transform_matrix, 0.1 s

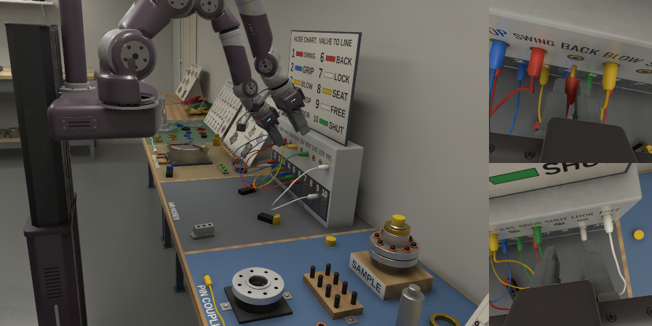R 548 -94 287, 54 1 -84, 1 -100 0, 30. L 565 99 195, 59 1 -81, 2 -100 0, 14. Base. Camera 23 -1125 550, 31 90 -31, 95 -31 4
right matrix: 0.843 0.013 0.538 0.548 0.010 -1.000 0.007 -0.094 0.538 0.000 -0.843 0.287; gripper: 0.030
left matrix: 0.810 0.017 0.586 0.565 0.013 -1.000 0.010 0.099 0.586 0.000 -0.810 0.195; gripper: 0.014
base: 0.000 0.000 0.000

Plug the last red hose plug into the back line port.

left matrix: 0.810 0.016 0.586 0.570 0.013 -1.000 0.009 0.099 0.586 0.000 -0.810 0.195; gripper: 0.000
